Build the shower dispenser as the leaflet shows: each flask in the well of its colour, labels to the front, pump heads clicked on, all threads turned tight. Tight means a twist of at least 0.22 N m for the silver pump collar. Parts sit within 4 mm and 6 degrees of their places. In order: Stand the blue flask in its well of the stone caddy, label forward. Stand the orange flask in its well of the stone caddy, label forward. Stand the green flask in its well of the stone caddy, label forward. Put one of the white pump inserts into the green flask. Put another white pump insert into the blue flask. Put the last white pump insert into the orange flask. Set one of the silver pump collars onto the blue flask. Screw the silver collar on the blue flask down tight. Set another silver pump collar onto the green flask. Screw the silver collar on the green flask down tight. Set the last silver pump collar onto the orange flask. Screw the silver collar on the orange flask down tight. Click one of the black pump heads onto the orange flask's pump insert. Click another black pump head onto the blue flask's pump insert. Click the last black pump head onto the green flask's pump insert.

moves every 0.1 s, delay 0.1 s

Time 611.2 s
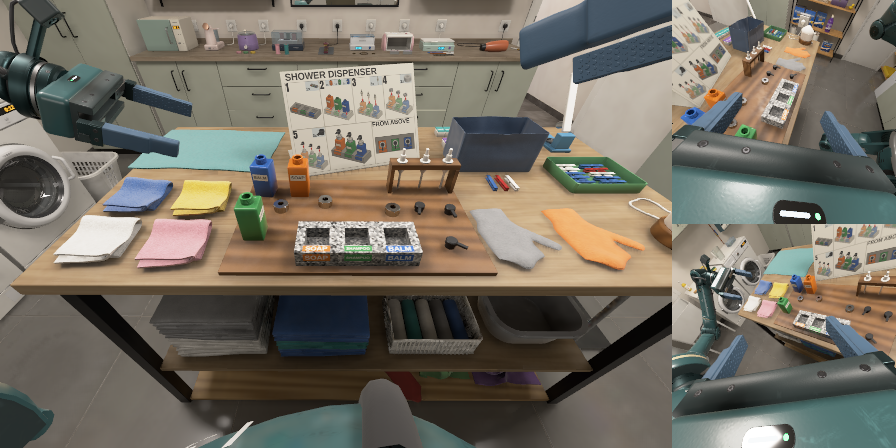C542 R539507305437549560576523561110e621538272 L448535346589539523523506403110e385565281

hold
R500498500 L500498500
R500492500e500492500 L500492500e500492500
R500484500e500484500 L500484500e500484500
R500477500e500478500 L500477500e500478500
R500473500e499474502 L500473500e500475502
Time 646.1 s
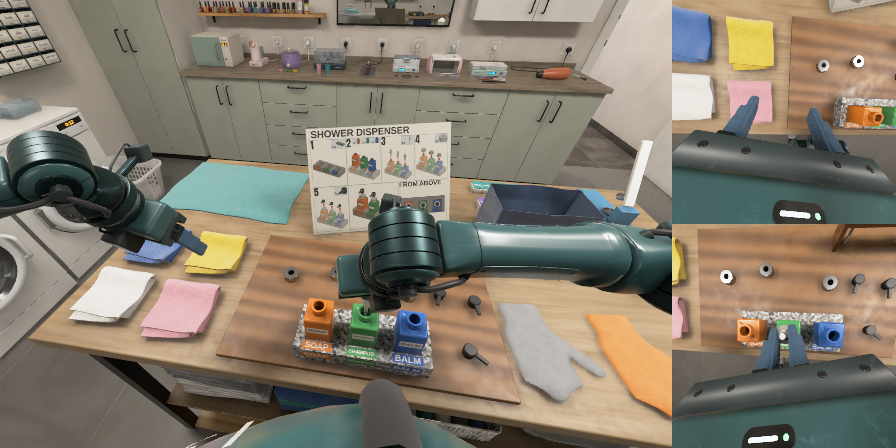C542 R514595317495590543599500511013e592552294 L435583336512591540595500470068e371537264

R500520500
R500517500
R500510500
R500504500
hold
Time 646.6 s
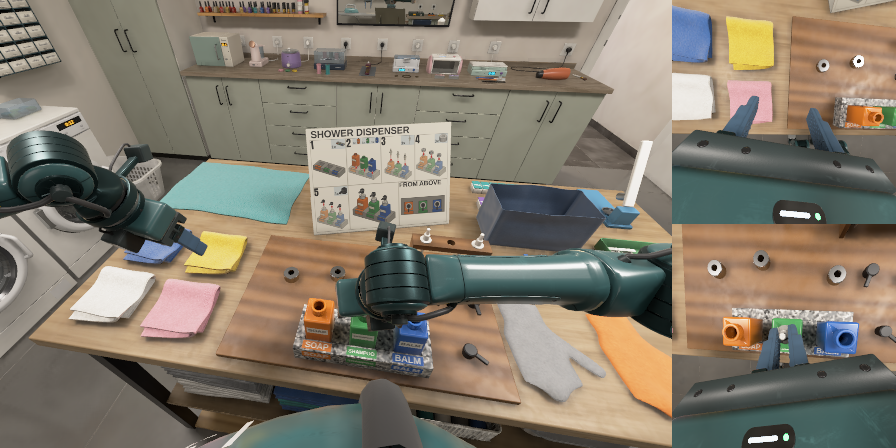C542 R514605317495590543599500511013e592557292 L435583336512591540595500470068e371537264

hold
R500501500500500500521
hold
hold
hold
R500499500
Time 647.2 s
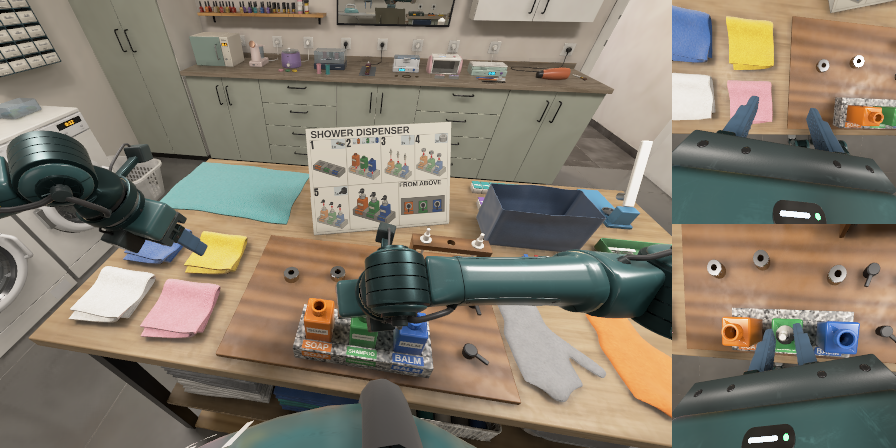C542 R514605317495590543599500511034e592557292 L435583336513591540595500470068e371537264

hold
hold
hold
R500494500
R500483500
R504475502
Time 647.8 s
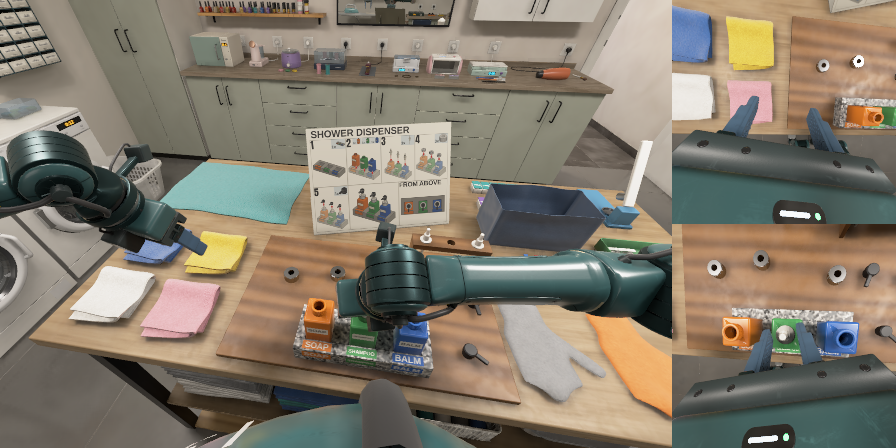C542 R515604317495590543599500511034e592557292 L435583336513591540595500470068e371537264

R511473507
R523478516500501500500
R537486525500502500500
R548493532500503500500
R551498535500503500500e535491476
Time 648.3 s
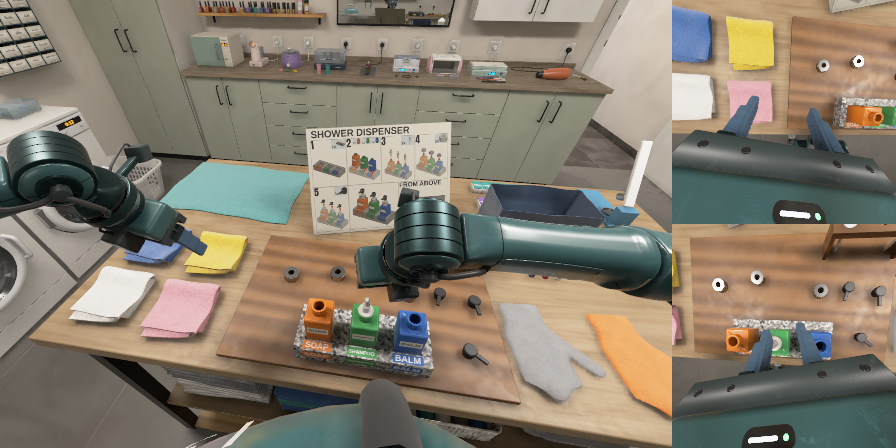C542 R524593323496590543600500510034e600550290 L435583336513591540595500470068e371537264

R551502535500503500500e530491477
R551504535500503500500e525495478
R551505535500503500500
R552507535500503500500
R551509534500503499500
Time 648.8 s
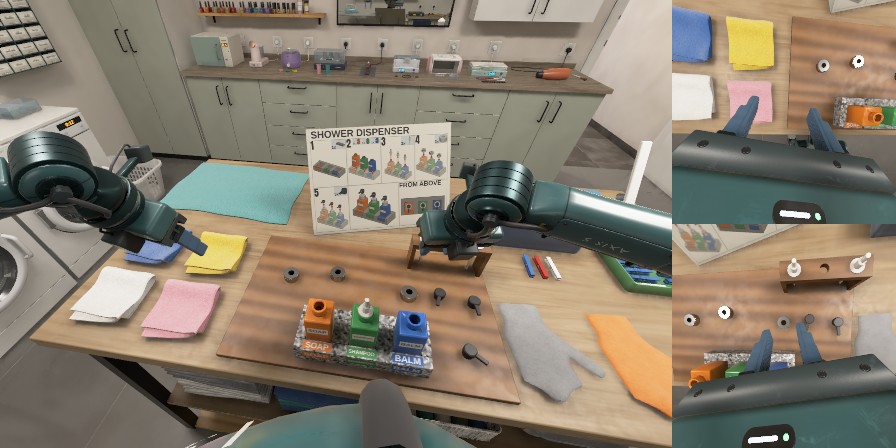C542 R550594342498590543600500504034e615547278 L435583336513591540595500470068e371537264

R551510534500503499500
R550511534501503500500
R548511533501503500500
R540511528
R529511520500501500500
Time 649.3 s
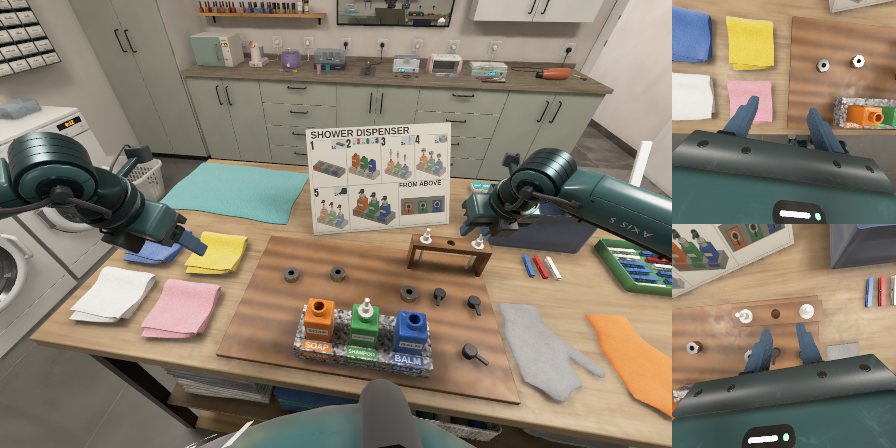C542 R577599360501590543600500499034e618548274 L435583336513591540595500470068e371537264

R516509511
R506504504
hold
hold
R500500500
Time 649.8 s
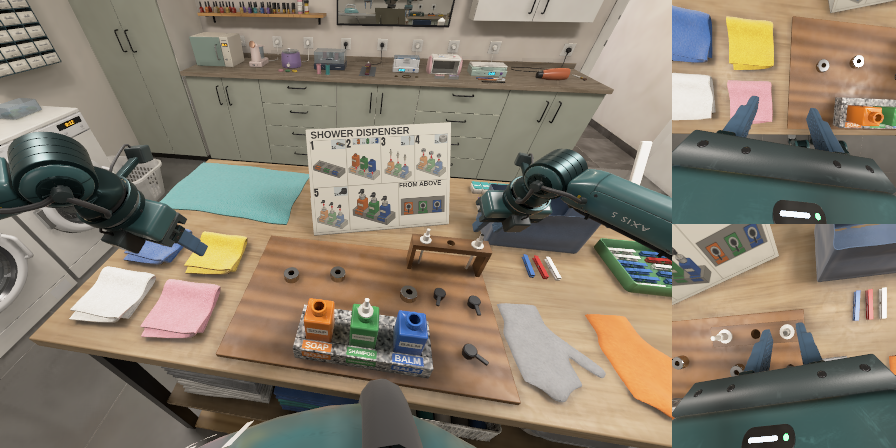C542 R585603365501590543600500498034e618550274 L435583336513591540595500470068e371537264

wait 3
R500513500
R499525501500501500500
R499529500
R500522500
R500512500
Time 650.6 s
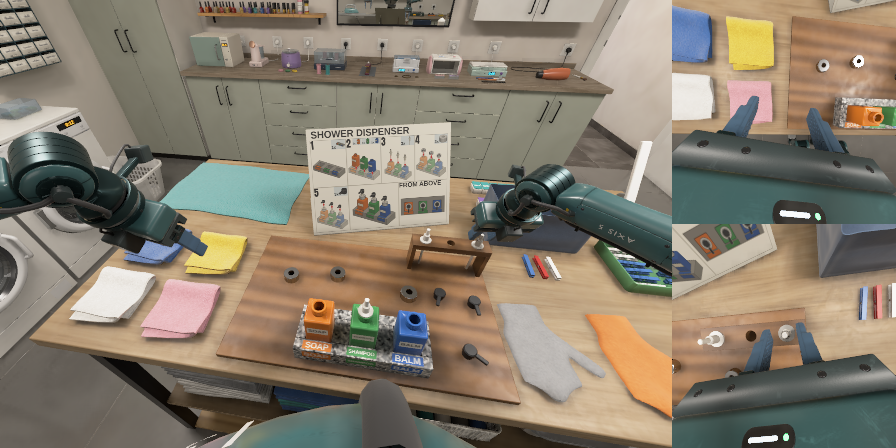C542 R585611365501591542600500497034e616553274 L435583336513591540595500470068e371537264

R500504500
R500500500
hold
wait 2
R500500500500500500466
hold
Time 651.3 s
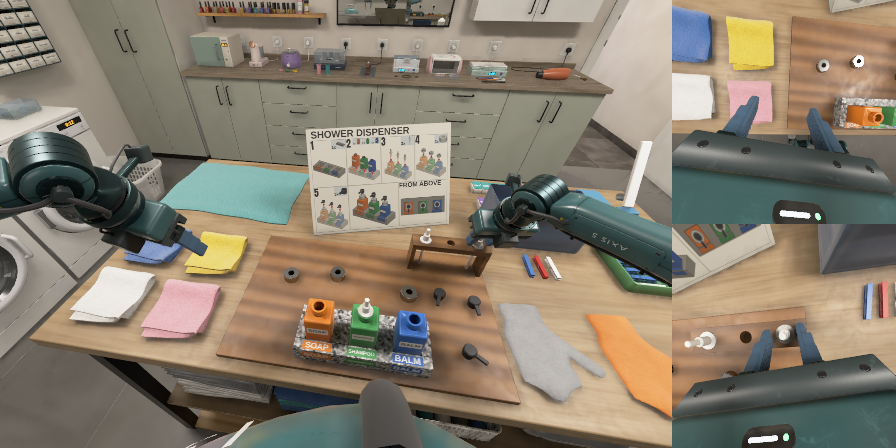C542 R585614365501590543600500497034e616554274 L435583336513591540595500470068e371537264

hold
hold
hold
hold
R500494500
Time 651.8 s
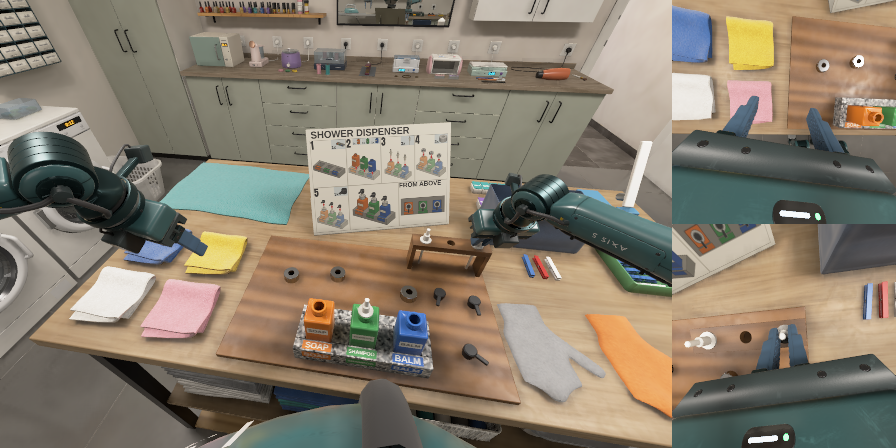C542 R585614365501590543600500497013e616554274 L435583336513591540595500470068e371537264

R500482500
R500467500
R500454500e505480500
R498452498e505477500
R494460494
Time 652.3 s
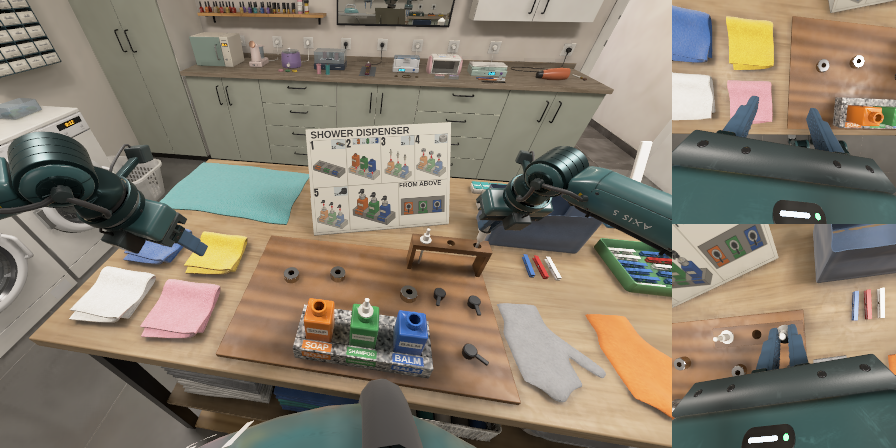C542 R585596365501590543600500497013e618546274 L435583336513591540595500470068e371537264

R485472485
R474479473
R464483462
R458487457
R457489455500500500500
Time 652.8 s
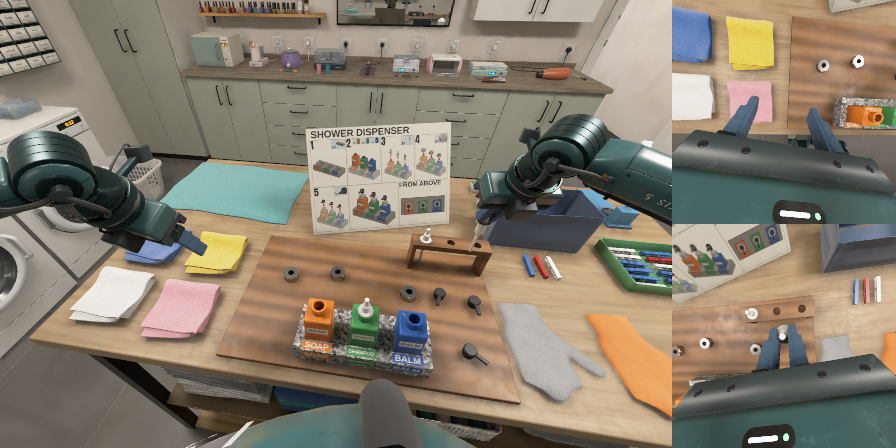C542 R573585352502590543600500497013e620543272 L435583336513591540595500470068e371537264

R456491454
R456493454
R455494454
R456495455e486496518
R457497456e481496522
